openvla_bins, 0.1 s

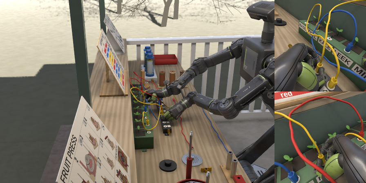R 38 80 1824, -62 76 -18, -69 -42 59, 1, tips 20 36 105, 19 59 107, 6 45 62, -10 44 55, -22 42 50. L 148 152 1766, -74 50 46, 36 -29 89, 1, tips 21 -36 105, 19 -58 108, 7 -45 63, -10 -43 56, -22 -42 51. Base. Camera 886, -2 -92 -40

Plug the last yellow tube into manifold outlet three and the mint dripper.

128 128 129 128 128 128 0 128 128 128 128 128 128 128 128 128 128 128 128 128 128 128 128 128 128 128 128 128 0 128 128 128 128 128 128 128 128 128 128 128 128 128 128 128 128 128 128
